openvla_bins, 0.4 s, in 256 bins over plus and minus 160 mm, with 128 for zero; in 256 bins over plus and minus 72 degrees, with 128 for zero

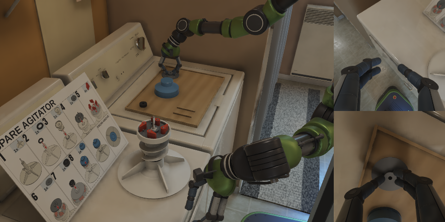R 16 -195 1631, -1 83 56, 100 -4 8, 18, tips 0 -18 144, 12 17 146, -12 18 146. L 67 243 786, -47 82 32, -39 -52 76, 36, tips 0 27 146, 12 -26 147, -12 -26 147. Base. Camera 776, 1 -83 -56

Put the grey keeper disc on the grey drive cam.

128 109 97 130 121 132 7 128 128 128 128 128 128 128 128 128 128 128 128 128 128 128 73 128 128 128 128 128 128 128 128 128 128 128 128
